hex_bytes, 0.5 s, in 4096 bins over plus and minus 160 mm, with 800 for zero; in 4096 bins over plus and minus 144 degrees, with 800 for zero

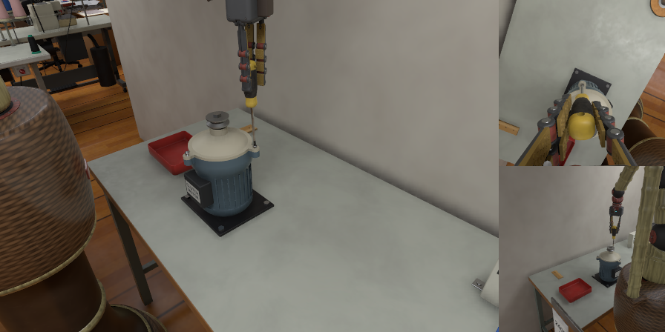R -9 256 724, 0 100 1, -43 0 -90, 31. Base. Camera 623, -3 55 83, 100 5 0

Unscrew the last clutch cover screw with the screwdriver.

80682A7FF801803492FFF800800800
